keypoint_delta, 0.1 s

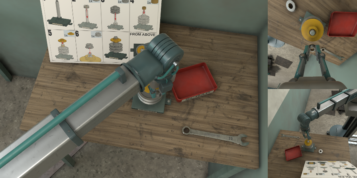R 76 834 381, 0 100 0, 93 0 38, 18. Base. Camera 1008, 0 91 42, 100 0 0

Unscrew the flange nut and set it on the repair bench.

R509528474502500509498500491 B500500500
